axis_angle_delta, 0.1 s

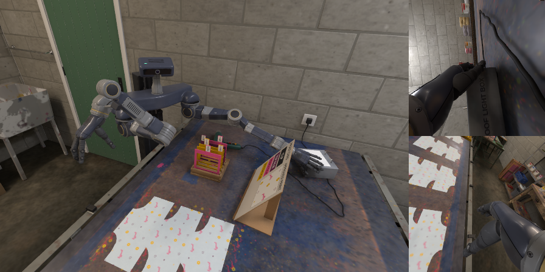R 389 -441 342, 13 6 -99, 12 -99 -5, 96, tips 15 -12 123, 21 106 124, 4 106 125, -13 107 122, -28 104 102. L 782 572 56, 26 76 -59, -96 20 -17, 22, tips 69 -88 86, 30 -120 115, 6 -129 122, -19 -119 117, -43 -101 101. Base. Camera 1091 -542 790, -64 57 -51, 64 77 5

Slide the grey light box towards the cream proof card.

right position: 0.0 -0.1 0.0; rotation: -0.83 -0.56 0.00 0.1; thumb: 0.0 0.0 0.0
left position: -1.3 1.1 -0.2; rotation: 0.48 0.39 0.78 1.9; gripper: 2.0; thumb: 0.0 0.0 -0.1; index: 0.0 0.1 0.1; middle: -0.1 0.3 0.1; ring: 0.0 0.0 0.0; little: 0.0 0.0 0.0
base: 0.0 0.0 0.0
